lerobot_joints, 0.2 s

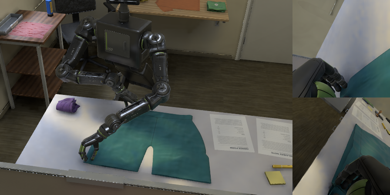R joints 51 8 -91 110 55 -59 -5, 206 151 757, -1 2 -100, -26 96 2, 15, tips 15 30 124, 21 61 126, 4 61 125, -13 59 121, -28 61 110. L joints 63 31 -79 64 75 -30 -42, 658 148 757, 42 13 -90, -43 90 -7, 15, tips 15 -31 124, 21 -60 126, 4 -61 125, -13 -60 121, -28 -62 109. Torso joints 368. Base. Camera 1637 868 2027, -74 -32 -60, -43 90 4
{"right_j1.pos": 51.5, "right_j2.pos": 7.5, "right_j3.pos": -91.5, "right_j4.pos": 110.2, "right_j5.pos": 54.9, "right_j6.pos": -58.6, "right_j7.pos": -5.1, "right_grip.pos": 16, "right_thumb_x.pos": 14.8, "right_thumb_y.pos": 30.5, "right_thumb_z.pos": 124.4, "right_index_x.pos": 21.3, "right_index_y.pos": 61.1, "right_index_z.pos": 125.5, "right_middle_x.pos": 3.9, "right_middle_y.pos": 60.8, "right_middle_z.pos": 125.5, "right_ring_x.pos": -12.7, "right_ring_y.pos": 58.5, "right_ring_z.pos": 121.5, "right_little_x.pos": -28.0, "right_little_y.pos": 61.3, "right_little_z.pos": 109.7, "left_j1.pos": 63.4, "left_j2.pos": 30.6, "left_j3.pos": -79.0, "left_j4.pos": 64.2, "left_j5.pos": 75.0, "left_j6.pos": -30.2, "left_j7.pos": -41.6, "left_grip.pos": 15, "left_thumb_x.pos": 14.6, "left_thumb_y.pos": -30.7, "left_thumb_z.pos": 124.4, "left_index_x.pos": 20.7, "left_index_y.pos": -59.7, "left_index_z.pos": 125.9, "left_middle_x.pos": 3.9, "left_middle_y.pos": -60.9, "left_middle_z.pos": 124.9, "left_ring_x.pos": -12.7, "left_ring_y.pos": -60.1, "left_ring_z.pos": 121.5, "left_little_x.pos": -28.1, "left_little_y.pos": -61.9, "left_little_z.pos": 109.1, "t1.pos": 367.7, "forward.pos": 0.0, "left.pos": 0.0, "turn_left.pos": 0.0}

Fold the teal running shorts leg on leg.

{"right_j1.pos": 51.3, "right_j2.pos": 7.2, "right_j3.pos": -91.7, "right_j4.pos": 109.9, "right_j5.pos": 54.6, "right_j6.pos": -58.7, "right_j7.pos": -4.9, "right_grip.pos": 7, "right_thumb_x.pos": 14.8, "right_thumb_y.pos": 35.5, "right_thumb_z.pos": 124.4, "right_index_x.pos": 21.3, "right_index_y.pos": 56.1, "right_index_z.pos": 125.5, "right_middle_x.pos": 3.9, "right_middle_y.pos": 55.8, "right_middle_z.pos": 125.5, "right_ring_x.pos": -12.6, "right_ring_y.pos": 53.5, "right_ring_z.pos": 121.5, "right_little_x.pos": -27.0, "right_little_y.pos": 54.3, "right_little_z.pos": 108.7, "left_j1.pos": 63.3, "left_j2.pos": 30.9, "left_j3.pos": -79.1, "left_j4.pos": 64.3, "left_j5.pos": 75.3, "left_j6.pos": -30.5, "left_j7.pos": -41.9, "left_grip.pos": 5, "left_thumb_x.pos": 14.6, "left_thumb_y.pos": -35.7, "left_thumb_z.pos": 124.4, "left_index_x.pos": 20.7, "left_index_y.pos": -52.7, "left_index_z.pos": 124.9, "left_middle_x.pos": 3.9, "left_middle_y.pos": -56.9, "left_middle_z.pos": 124.9, "left_ring_x.pos": -12.7, "left_ring_y.pos": -55.1, "left_ring_z.pos": 121.5, "left_little_x.pos": -27.1, "left_little_y.pos": -56.9, "left_little_z.pos": 109.1, "t1.pos": 367.5, "forward.pos": 0.0, "left.pos": 0.0, "turn_left.pos": 0.0}
